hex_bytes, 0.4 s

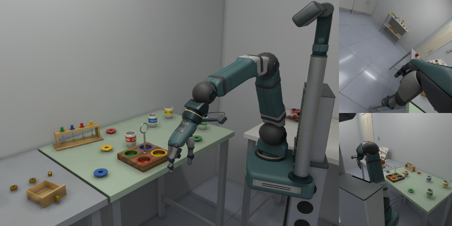R 32 434 804, -2 100 -1, -74 -2 -67, 43, tips 15 7 125, 16 86 126, 6 44 73. Base. Camera 614, 0 31 95, 100 0 0

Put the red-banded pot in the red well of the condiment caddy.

3A75F977477C7A99B18B57FF78580680088D80680480081D800800800
